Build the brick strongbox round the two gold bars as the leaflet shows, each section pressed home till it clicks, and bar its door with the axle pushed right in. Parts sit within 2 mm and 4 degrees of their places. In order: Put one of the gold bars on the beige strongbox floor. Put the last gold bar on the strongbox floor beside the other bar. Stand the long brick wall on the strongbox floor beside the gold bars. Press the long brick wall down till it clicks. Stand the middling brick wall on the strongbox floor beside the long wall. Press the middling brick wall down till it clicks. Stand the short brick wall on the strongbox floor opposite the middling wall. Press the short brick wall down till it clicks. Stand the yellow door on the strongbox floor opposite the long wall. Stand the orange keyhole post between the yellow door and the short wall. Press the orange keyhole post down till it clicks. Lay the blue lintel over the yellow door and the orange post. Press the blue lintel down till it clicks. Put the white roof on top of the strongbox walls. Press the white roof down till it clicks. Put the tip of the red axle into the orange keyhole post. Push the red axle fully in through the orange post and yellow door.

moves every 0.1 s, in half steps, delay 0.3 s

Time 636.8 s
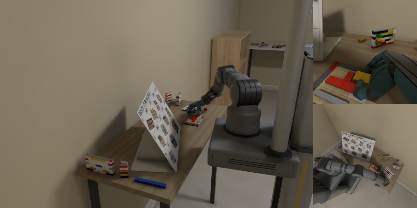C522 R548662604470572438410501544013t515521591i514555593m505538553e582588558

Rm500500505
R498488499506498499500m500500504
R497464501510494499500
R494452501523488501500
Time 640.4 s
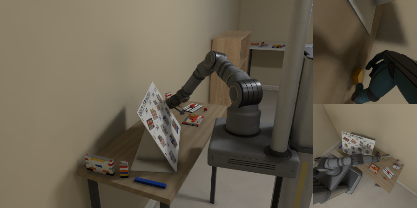C522 R494663608463572559415500448023t513515590i514564592m505536562e566572553

hold
hold
Rt501505500i501494499
hold
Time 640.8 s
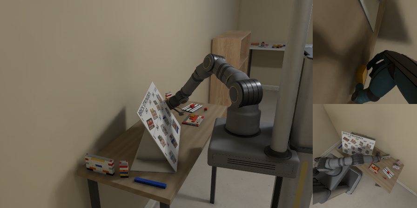C522 R493665609464572559415500448023t513515590i514564592m505536562e566573554

hold
Rt500502500i500495500
Rt500502500
Rt500502500i500496500
Rt500503500i500495500
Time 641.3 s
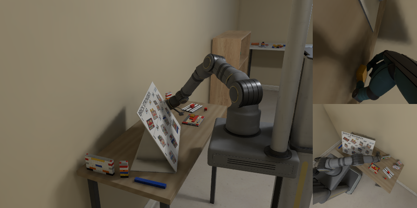C522 R493665609464572559415500448015t514519590i514557591m505536562e566573554

Rt500504500
Rt500501500i500499500
Rt500502499i500498499m500500499
Rt501505498i501495497m500500497
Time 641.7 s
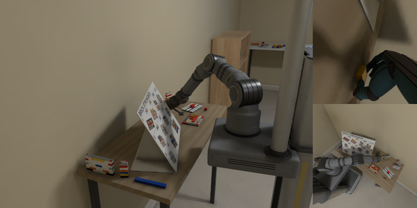C522 R493665609464572559415500448011t514522591i515554592m505536562e566573554

Rt501507497i502493496
R506488499500504500500m500500497e512488500
R518468498500508500500t500508497i501491496m500500497e527468499
R548458496500522500500e553446496
R586460492499536502500m500500497e577434493
